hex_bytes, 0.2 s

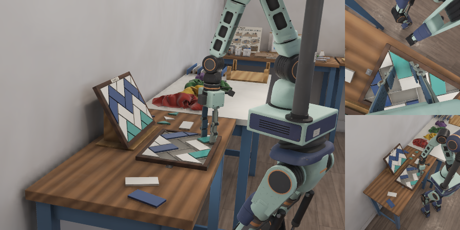R 162 512 1471, 0 100 0, 49 0 -87, 48. Base. Camera 554, 1 29 96, 100 -4 0

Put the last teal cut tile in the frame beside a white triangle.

8017FF80B8048088008C0800800800
